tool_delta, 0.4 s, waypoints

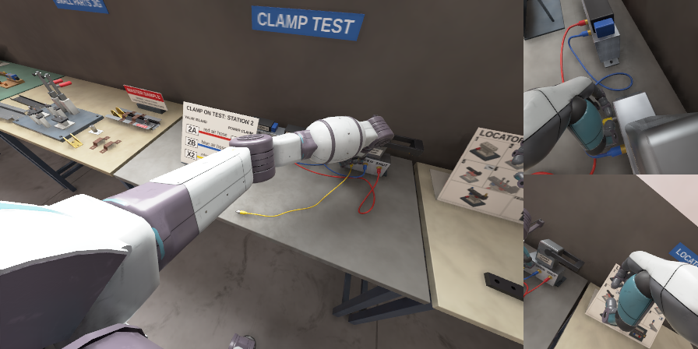R 657 367 334, 10 96 28, 36 -29 89, 11, tips 24 36 133, 26 81 135, 9 54 93. L 412 634 616, 53 84 12, 83 -48 -29, 0, tips 25 -43 133, 30 -69 136, 8 -56 78. Base. Head 22 49. Camera 678, 0 75 66, 100 0 0

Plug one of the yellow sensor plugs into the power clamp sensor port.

R500500500500500500501t500500500i500501500m500500500 L493506479500500500502t499502500i499498500m500500500 B500500500 E499500
